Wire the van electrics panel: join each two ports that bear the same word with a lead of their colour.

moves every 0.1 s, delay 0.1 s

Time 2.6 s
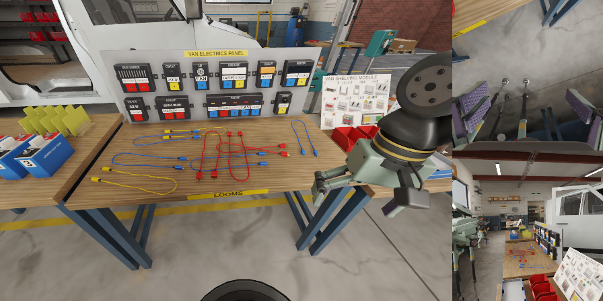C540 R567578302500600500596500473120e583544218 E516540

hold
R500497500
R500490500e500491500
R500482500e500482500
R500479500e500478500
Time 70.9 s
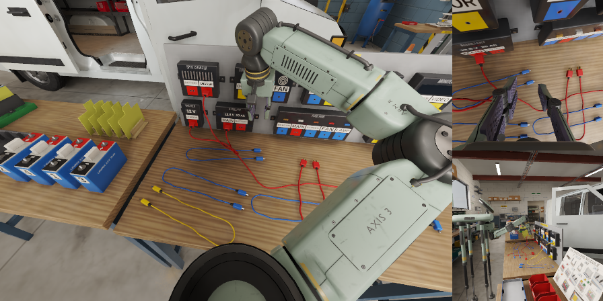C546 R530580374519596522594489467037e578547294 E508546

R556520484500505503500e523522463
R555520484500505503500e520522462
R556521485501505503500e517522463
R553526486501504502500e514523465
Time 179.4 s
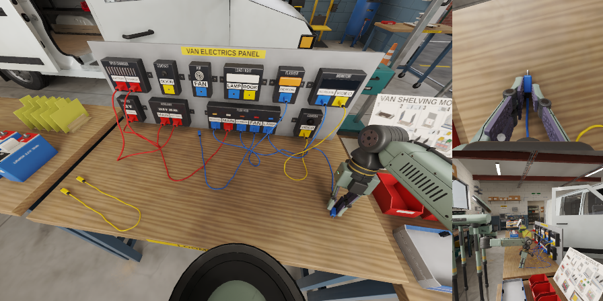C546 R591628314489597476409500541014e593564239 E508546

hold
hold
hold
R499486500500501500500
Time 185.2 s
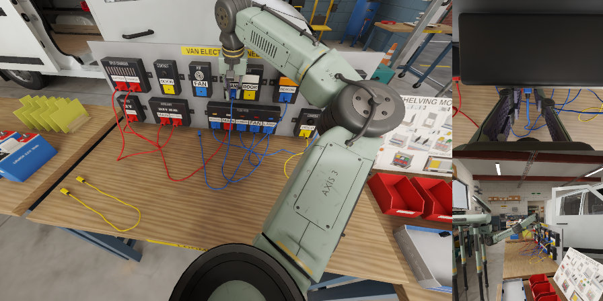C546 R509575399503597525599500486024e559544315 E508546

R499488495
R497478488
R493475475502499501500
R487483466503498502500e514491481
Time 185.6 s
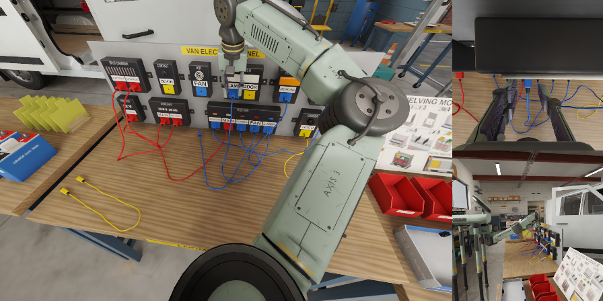C546 R509570396503597526599500486036e558541313 E508546

R473504473501497500500e504495493
R459525487498496498500e489502511
R452537498498495499500e483509521
R454540503500495500500e483521526
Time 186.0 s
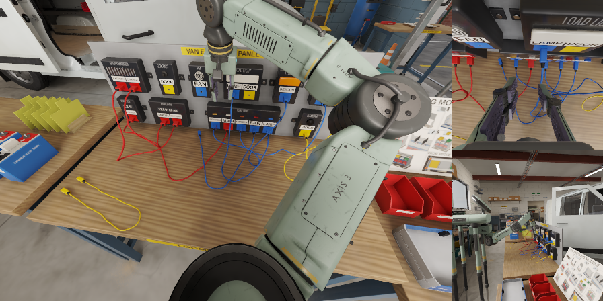C546 R500569386502596528599501490037e559540312 E508546

R456540505501494500500e482529529
R458542507501494500500
R463545512502495500500
R471547516502495501500
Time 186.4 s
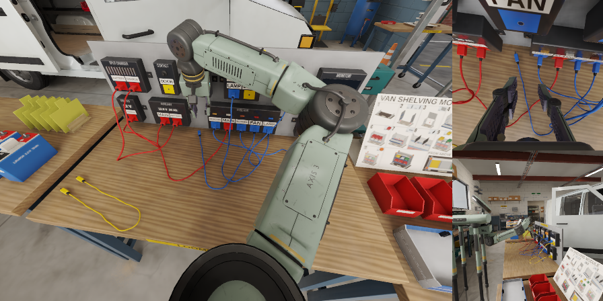C546 R477589388501596528600499499037e551550323 E508546

R483546519501495501500e489524514
R493542521501496501500e494521509
R499533518e497517506
R502524514
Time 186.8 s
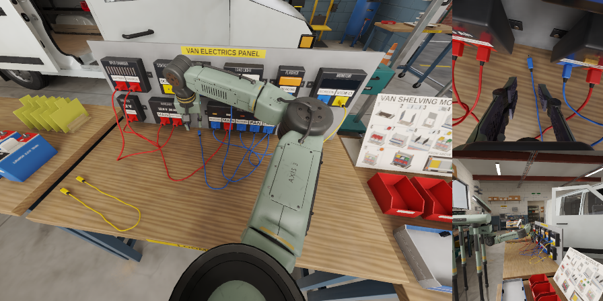C546 R468608396499596529600500506037e545560330 E508546

R503511508
hold
hold
hold
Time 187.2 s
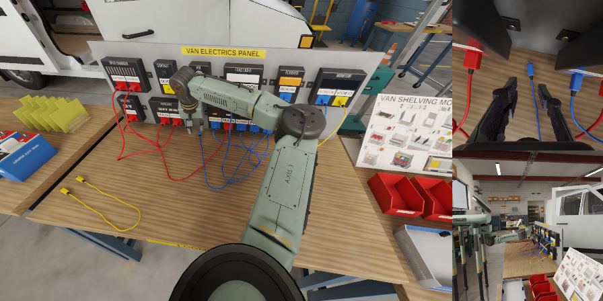C546 R469615399498595530600500506037e545564331 E508546

R500500500
hold
R500504504500500499491
R501510510500502499500
R502516513500504500500
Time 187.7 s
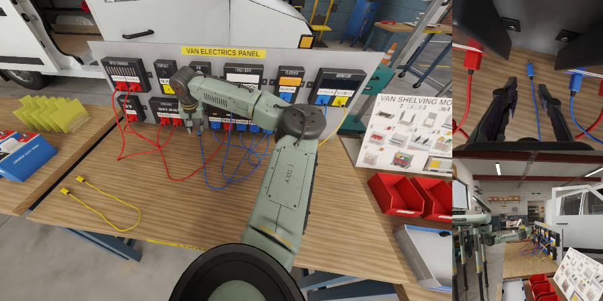C546 R469615400498595530600500506035e545564331 E508546

R502520513500504500500
R501521511500504500500
R500517506
R500513501e499503501
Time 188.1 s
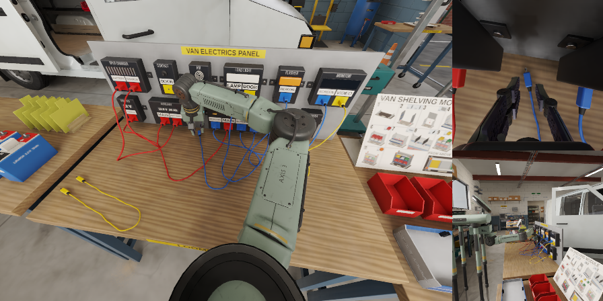C546 R470623405500596530600500500028e542568333 E508546

R500508500
R500504500
R500503500
hold
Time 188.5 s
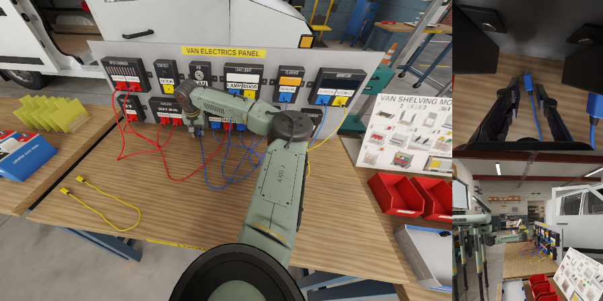C546 R470627406500595530600500500027e542569333 E508546

hold
R500500500500500500473
hold
hold
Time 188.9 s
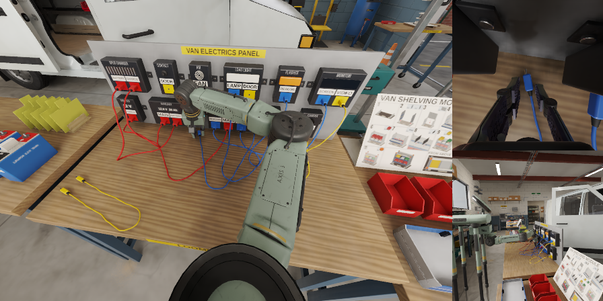C546 R470628406500595530600500500025e542570333 E508546

hold
hold
hold
hold
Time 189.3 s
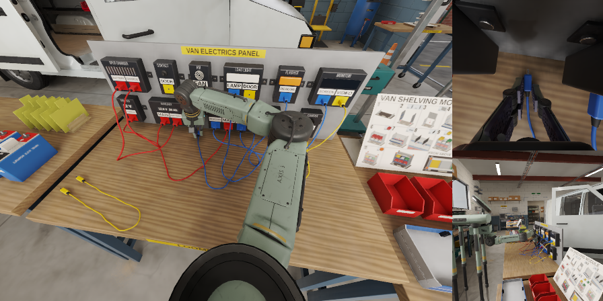C546 R470628406500595530600500500013e542570333 E508546

hold
hold
hold
R499489493
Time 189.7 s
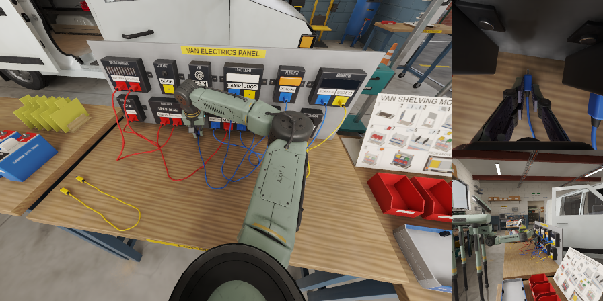C546 R470628406500595530600500500013e542570333 E508546

R499477486
R500466480500502500500
R500460476e509476491
R502453474500503500500e509471489
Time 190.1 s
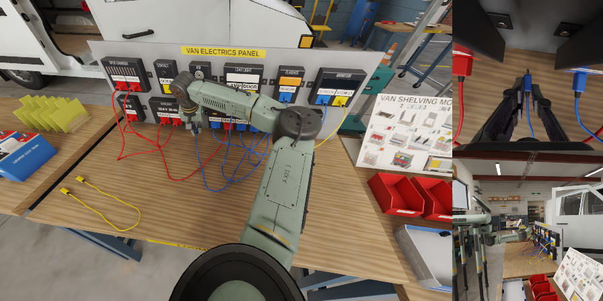C546 R469617399501595530600500498013e544566332 E508546

R503449473499504500500e506471489
R504446474499504500500e504471489
R505444477499504500500e503471488
R507444481499505500500e500473489
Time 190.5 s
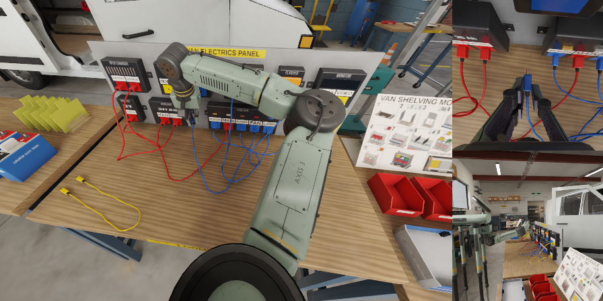C546 R471594388502595531600500493013e547553327 E508546

R507445486499504500500e497473489
R507462503499503499500
R508479520500503499500
R507493528
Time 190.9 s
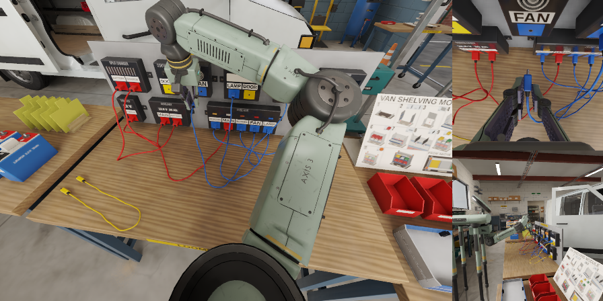C546 R474576384504595530599500488013e546543323 E508546

R504500524
R502502514
hold
hold
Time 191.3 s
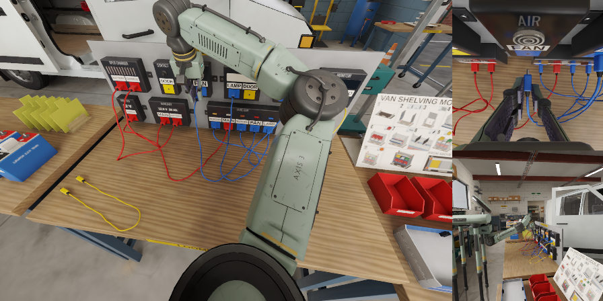C546 R476574394505595530599499487013e543543325 E508546

hold
R500500506
R501500512
R502500513499500501500
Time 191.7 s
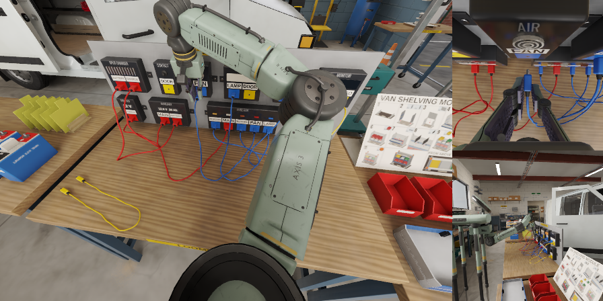C546 R476574395505595530599499487013e542543325 E508546

R501500510
R501500508e497498501
R501500507
R501500507501500500500
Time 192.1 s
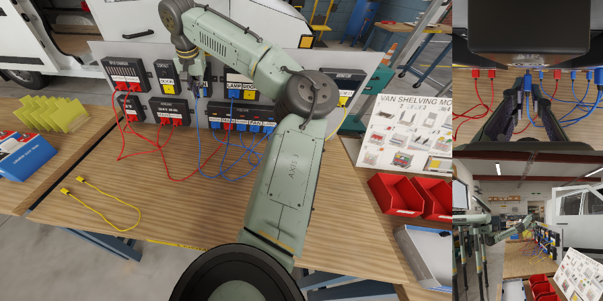C546 R477574400504596529599500487013e540544327 E508546

R501500507
R501500507501500500500
R501500508502500499500
R501501509
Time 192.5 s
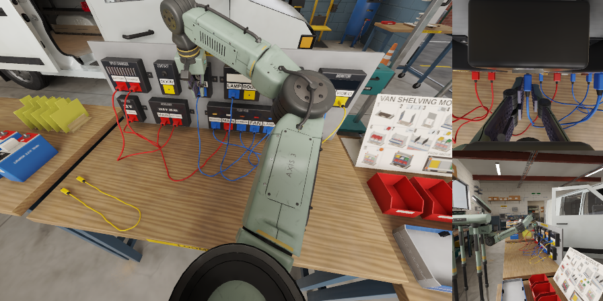C546 R477574402504596529599500487013e539544328 E508546

R501500509503500500500
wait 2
R501500507
R501500505502500501500
R500500502501500501500
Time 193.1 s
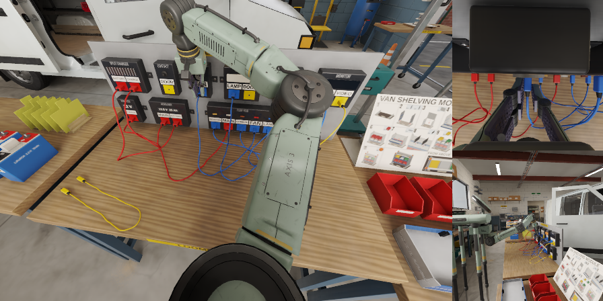C546 R477575403504595530599499487013e538545328 E508546

R500500500500500500511
hold
hold
hold
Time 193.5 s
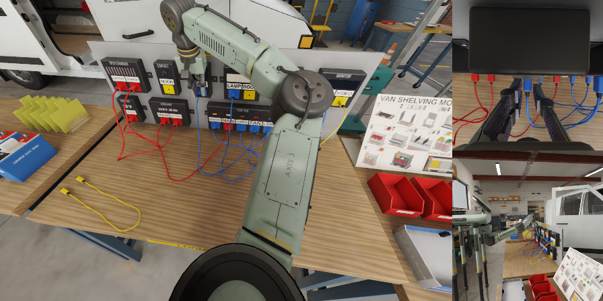C546 R477575403504596529599500487023e538544328 E508546

hold
hold
R499494497500500501512
R499483492
R497475481501498501500e506486490
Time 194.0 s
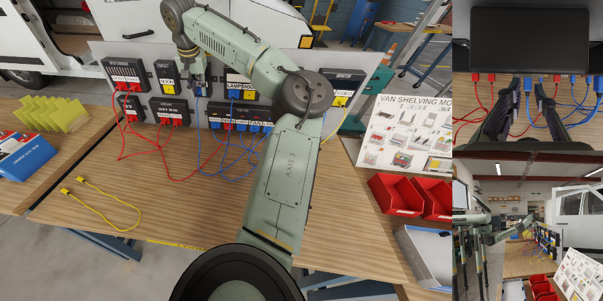C546 R477574402504596529599500487024e538544327 E508546

R493475468503496503500e515486485
R481484461502493503500e513492489
R465498462500490501500e498496499
R452509467498488498500
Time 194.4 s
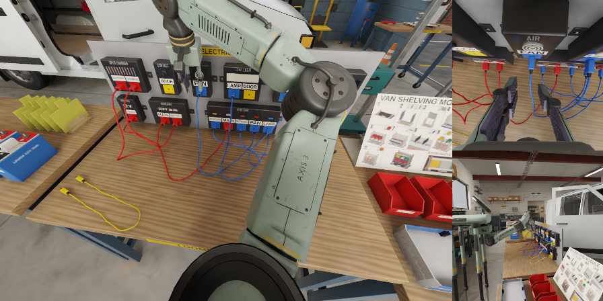C546 R474564392500595532600503491036e543539323 E508546

R447515472497487497500
R448517476497486497500
R448518476498484499500e471505513
R446518476499482500500e472505511
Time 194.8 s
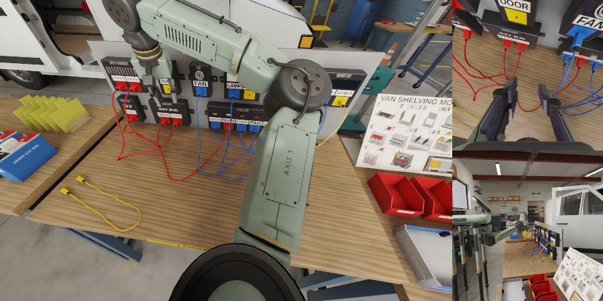C546 R451569377496596529599500512036e533540328 E508546

R448518476499481500500e471509512
R447518477499481500500e469509511
R448518477499481500500
R448517477500481500500
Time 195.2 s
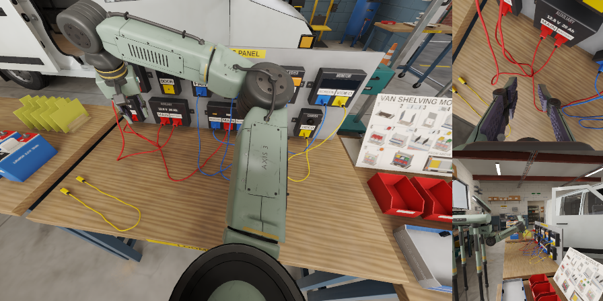C546 R428578367490596526592500539036e519543332 E508546

R447518477500480501500
R447518477499481501500e462511505
R449517478499482500500e461510502
R449517477500482500500e459511500
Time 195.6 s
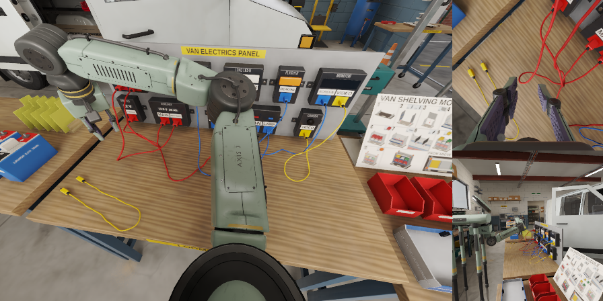C546 R405586357483596521577500564036e502548336 E508546

R448518477500483500500e457511497
R449521478500485501500e458514496
R451527479500486501500e460518495
R460534483500488500500e467519495
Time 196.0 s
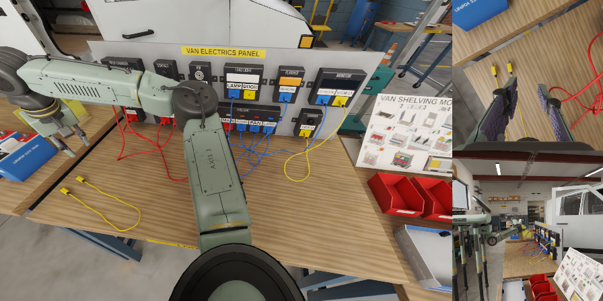C546 R382594347479597515558500582036e483553335 E508546

R473540488500490500500e479521498
R485539494500493501500e493521502
R495530499500496501500e500515503
R500519501
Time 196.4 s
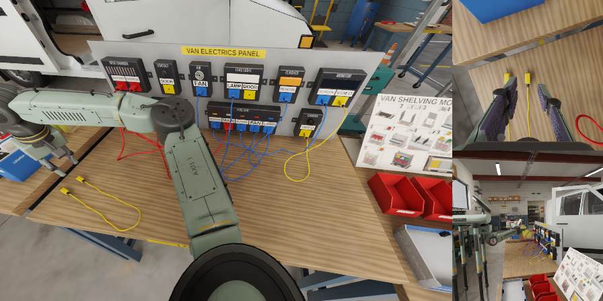C546 R369610341477597511545500590036e473562333 E508546

R501509501
hold
hold
hold
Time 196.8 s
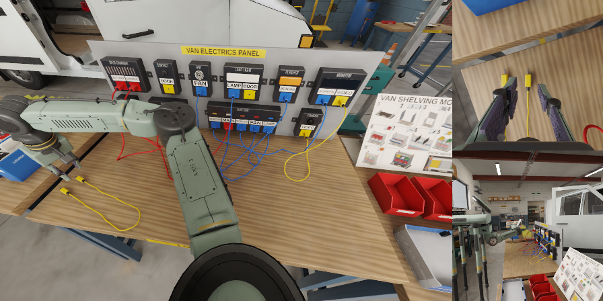C546 R369615341477597511543500590036e473564334 E508546

hold
R500508500500500500491
R501516500
R501520500
R500521499
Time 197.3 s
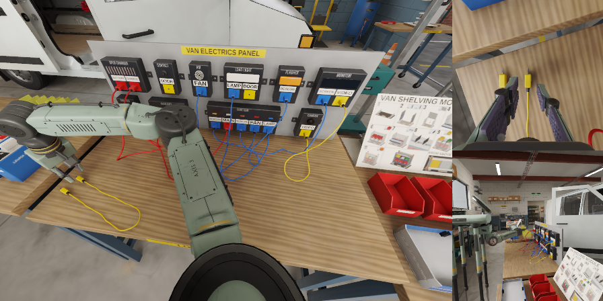C546 R369618341477597511543500590032e473566335 E508546

R500518499
R500514500
R500509500
R500505500
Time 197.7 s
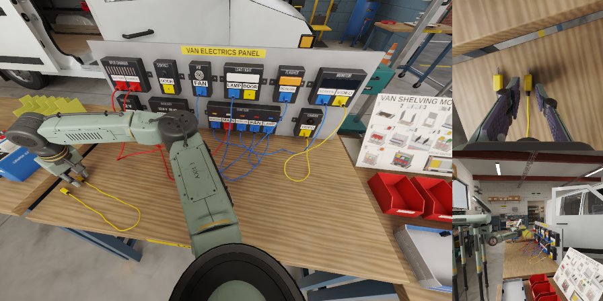C546 R369626341477597511543500590027e474571335 E508546

R500503500
hold
hold
R500500500500500500473
hold
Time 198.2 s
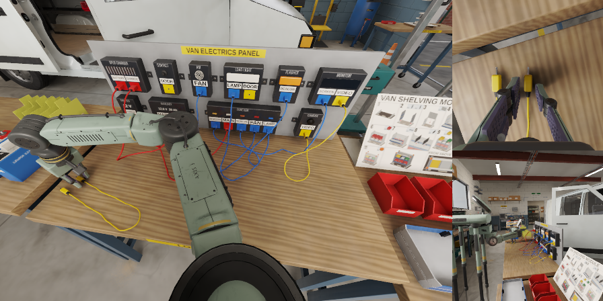C546 R369628341477597511543500590027e474571335 E508546

hold
hold
hold
hold
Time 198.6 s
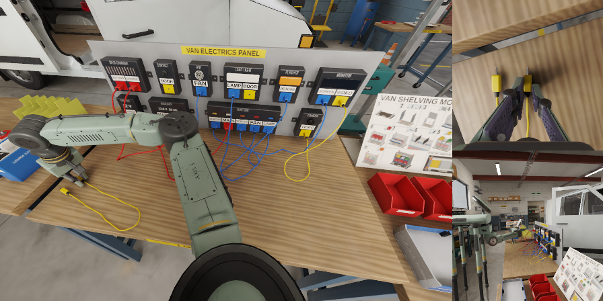C546 R369628341477597511543500590014e474572335 E508546

hold
hold
hold
hold
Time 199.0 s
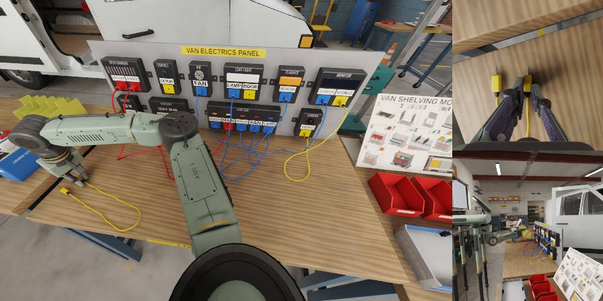C546 R369628341477597511543500590013e474572335 E508546

R500487500e500490499
R500473500500501500500e501483498
R503460500500504500500e500478497
R507453500500506500500e503476497
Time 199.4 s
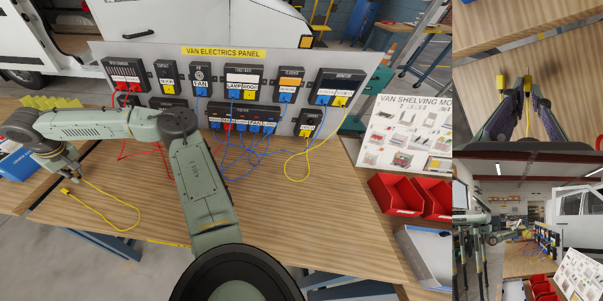C546 R369620341477597511545500590013e474568335 E508546

R519451503500507500500e514475500
R532453506500509500500e526473502
R544466508500510500500e538479505
R554476509499511499500e547485506
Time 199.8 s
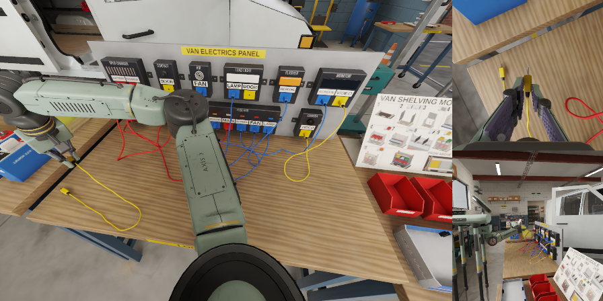C546 R379599342477596515555500583013e480557335 E508546

R558484510499512499500e552489505
R559489510499512499500e552491502
R560490511500513499500e553492499
R561489511500514499500e552494496
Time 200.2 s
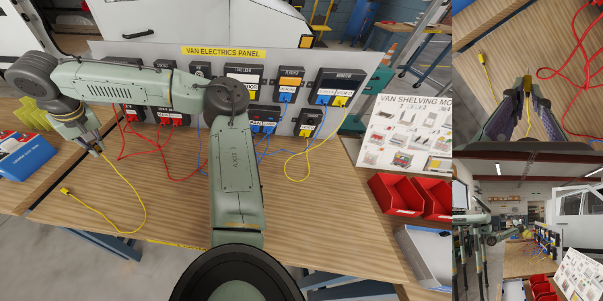C546 R404593347481596518569500573013e502551337 E508546

R561489510499515499500e552494492
R559490510499515500500e550495489
R560490510499515499500e549495486
R559490510499515499500e547495483
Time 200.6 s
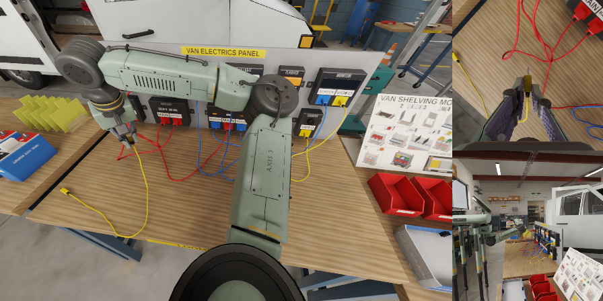C546 R431587351485596522583500555013e526549334 E508546

R559490510500515499500
R560490511500515499500
R559490511499514500500
R561489511499515500500e541500474
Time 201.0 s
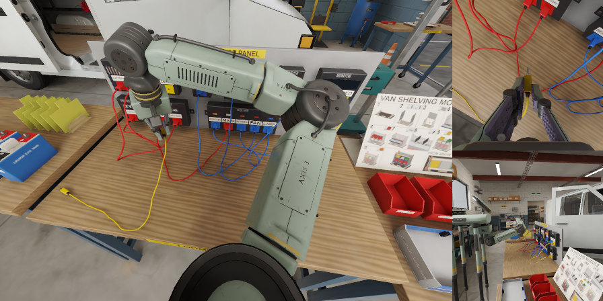C546 R457583355490596525593500536013e546548326 E508546

R560489510500515499500e537498472
R559489510500514499500e534499471
R560489511500513499500e532502471
R559489511500512500500e528504473
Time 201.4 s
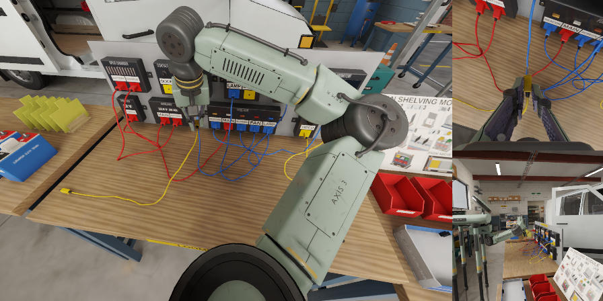C546 R483578360496596526599500515013e563548313 E508546

R560490512500512500500e525504473
R559490513500512499500e521503475
R557491519500511499500e516503480
R549494526500509500500e509503489
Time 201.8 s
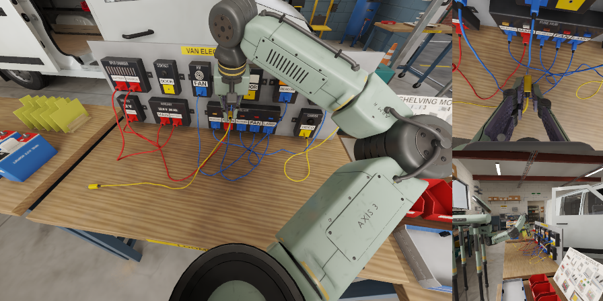C546 R509573365500597526600500497013e574550301 E508546

R535501536500507499500e498501503
R518506542500505499500e489500515
R507506538501503499500e487500518
R503504527e490500514
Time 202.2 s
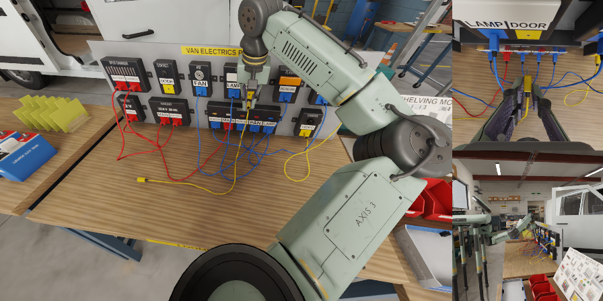C546 R522574381503597525599500487013e575551302 E508546

R501502515
hold
hold
R499500500
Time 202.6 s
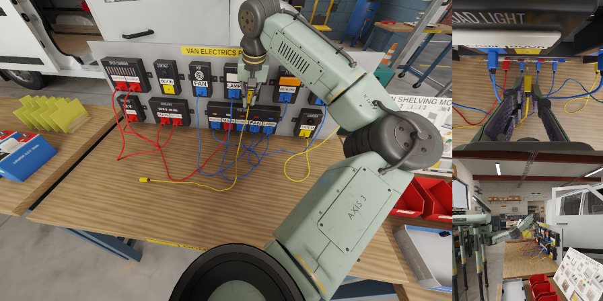C546 R523575386503596526599500487013e572552305 E508546

R499500502
R500500507500501500500
R501500511
R501500512500501500500
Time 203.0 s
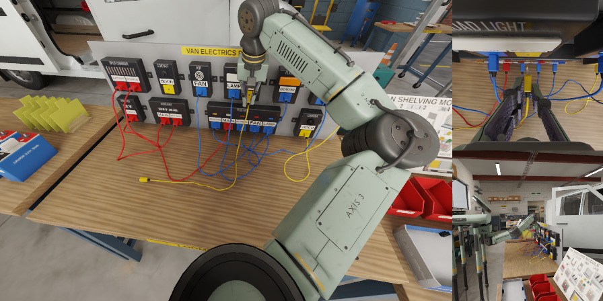C546 R523575388504596526599500486013e571552306 E508546

R501500511
R502500509
R501500507
R501500507
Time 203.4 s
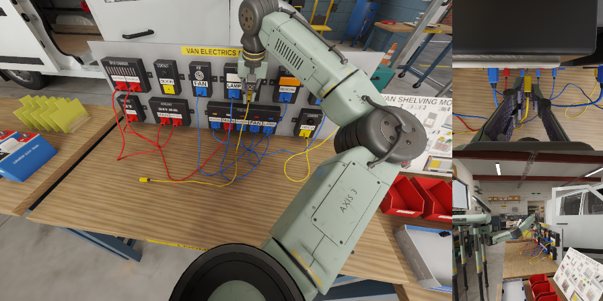C546 R523575392504597526599500486013e569552309 E508546

R501500507501500500500
R501500508
R501500509
R501500510502500500500
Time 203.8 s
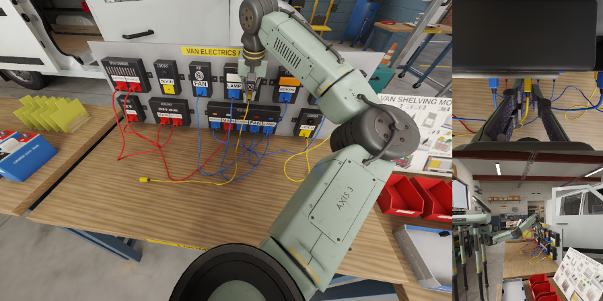C546 R524575395504597526599500486013e568552311 E508546

R501500511
R501501511
hold
hold
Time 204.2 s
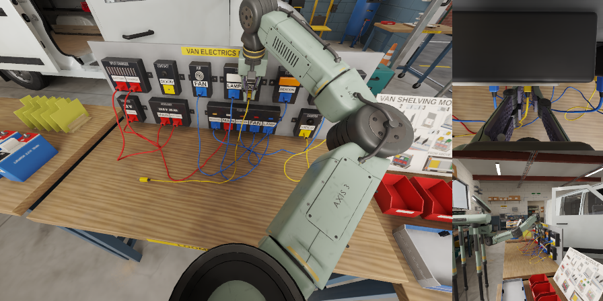C546 R524575397504597525599500486013e566552312 E508546

R500500504502500500500e501497497
R500500501501500500511
R500500500
hold
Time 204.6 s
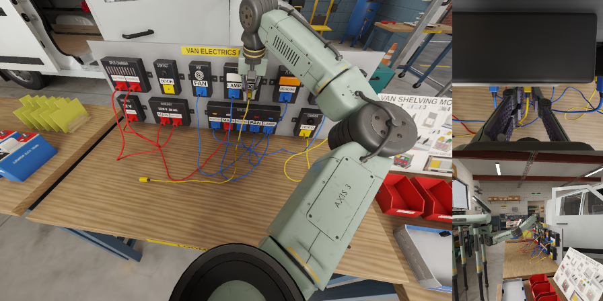C546 R524574396504597525599500486014e566551311 E508546

hold
R500498499500500500512
R499488495
R497478488501499501500
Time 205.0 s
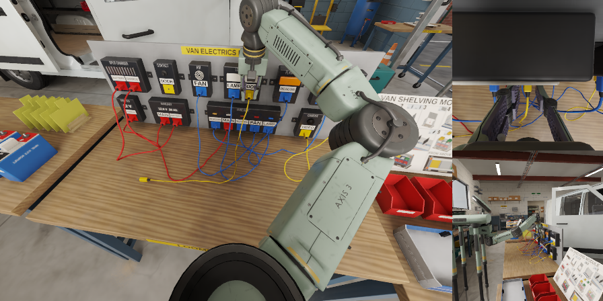C546 R524574396504597526599500486028e567551311 E508546

R494475474503496501500
R488479463503492501500e515493480
R473492461500488501500e510497487
R458506465498484500500e501502500
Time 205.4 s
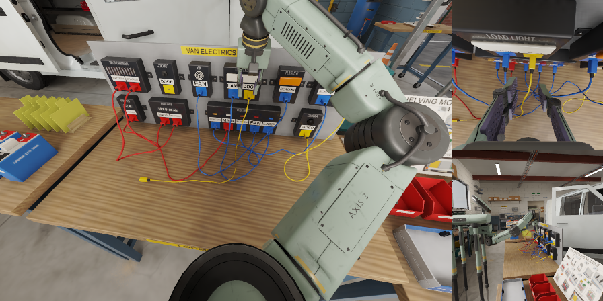C546 R519564384500596529600502494036e570548305 E508546

R451516471497480498500e496507509
R448519475498477498500e491510516
R447520477498475499500e489512518
R446521477499474500500e488513519
